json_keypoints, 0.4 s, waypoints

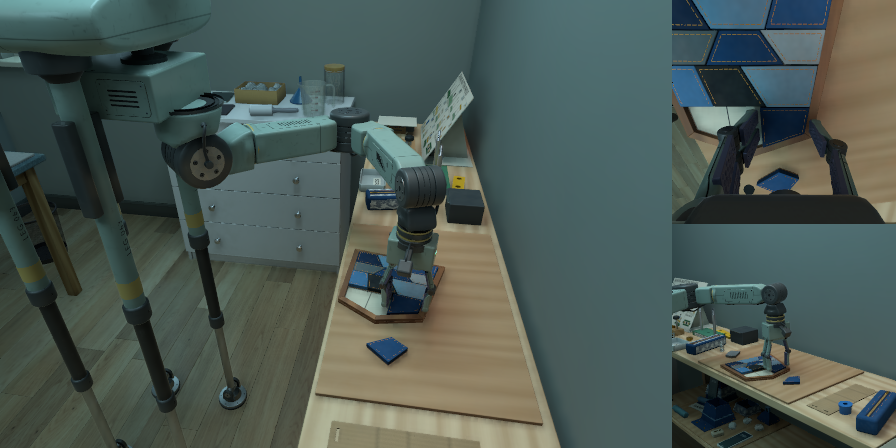R 665 -70 40, 0 0 -100, 99 -14 0, 65. Base. Camera 655 -728 608, -17 83 -53, 98 20 0
{"arm": {"points": [665.3, -70.5, 160.2, 623.3, -64.6, 40.3, 707.1, -76.0, 40.2]}, "base": [0.0, 0.0, 0.000]}

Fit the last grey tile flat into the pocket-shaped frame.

{"arm": {"points": [662.6, -41.0, 179.7, 625.1, -32.4, 59.7, 699.8, -49.1, 59.6]}, "base": [-0.2, 0.2, 0.000]}
